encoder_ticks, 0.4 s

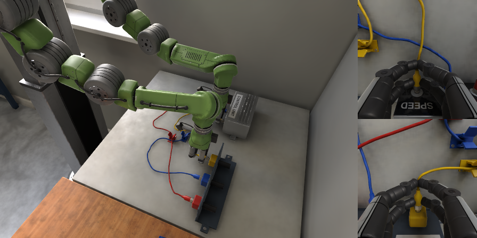R joints -10 19 38 37 142 115 61, 596 -103 41, -1 0 -100, -2 100 0, 0, tips 19 -5 146, 18 7 146, -18 12 145, -18 -10 144. L joints -10 21 31 43 140 118 60, 596 103 40, 0 0 -100, 1 100 0, 0, tips 19 4 146, 18 -5 146, -18 -11 145, -18 11 145. Torso joints 795. Base. Camera 717 -598 773, -26 63 -73, 92 39 1
1930,2264,2481,2465,3663,3356,2740,0,19,-5,146,18,7,146,-18,12,145,-18,-10,144,1929,2286,2405,2541,3646,3387,2734,0,19,4,146,18,-5,146,-18,-11,145,-18,11,145,795,0,0,2048

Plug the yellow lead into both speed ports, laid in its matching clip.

1931,2271,2480,2455,3668,3347,2744,0,18,33,116,18,-42,100,-18,-36,106,-18,36,106,1930,2296,2398,2535,3649,3380,2736,0,18,-33,117,18,44,100,-18,36,106,-18,-37,105,794,0,0,2048
